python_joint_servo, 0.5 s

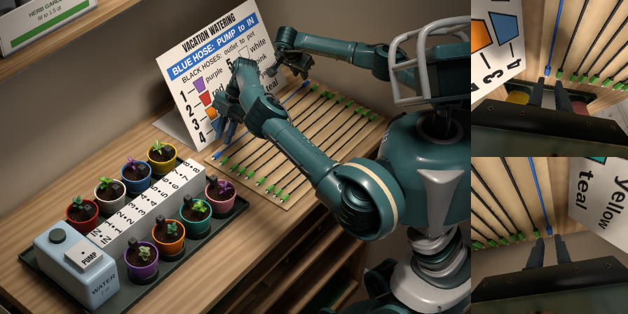R joints 83 8 -82 36 -126 96 -74, 653 -230 76, 9 -46 -88, 98 18 1, 22. L joints 99 0 -126 44 -75 90 -45, 592 141 75, -5 42 -91, -99 -10 1, 21. Torso joints 368. Base. Camera -577 1160 1488, 53 -49 -69, -67 -74 1
right.servo_j([1.454, 0.143, -1.433, 0.622, -2.207, 1.678, -1.291])
right.gripper.move(0.022)
left.servo_j([1.729, 0.001, -2.193, 0.774, -1.307, 1.579, -0.791])
left.gripper.move(0.021)
torso.move(0.368)
base.move(0.000, 0.000, 0.000)

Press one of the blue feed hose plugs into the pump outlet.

right.servo_j([1.445, 0.140, -1.465, 0.606, -2.235, 1.651, -1.313])
left.servo_j([1.693, -0.027, -2.202, 0.695, -1.310, 1.589, -0.805])
